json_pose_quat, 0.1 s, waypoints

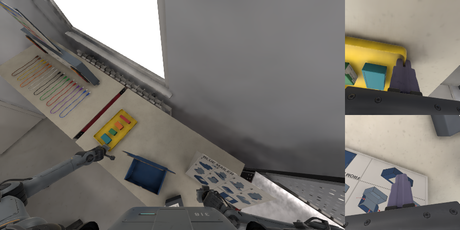R 39 -177 156, 0 0 -100, 0 100 0, 0. L 294 526 22, 23 29 -93, -78 62 0, 3. Base. Head 0 69. Camera 216 0 967, 36 0 -93, 0 -100 0
{"right": {"position": [0.039, -0.177, 0.156], "rotation": [0.001, -0.001, -1.000, 0.001], "gripper": 0.000}, "left": {"position": [0.294, 0.526, 0.022], "rotation": [0.172, -0.428, 0.883, 0.081], "gripper": 0.003}, "base": [0.000, 0.000, 0.000], "head": [0.000, 1.200]}

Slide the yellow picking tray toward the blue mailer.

{"right": {"position": [0.039, -0.179, 0.156]}, "left": {"position": [0.294, 0.527, 0.022], "rotation": [0.172, -0.426, 0.884, 0.081], "gripper": 0.000}}
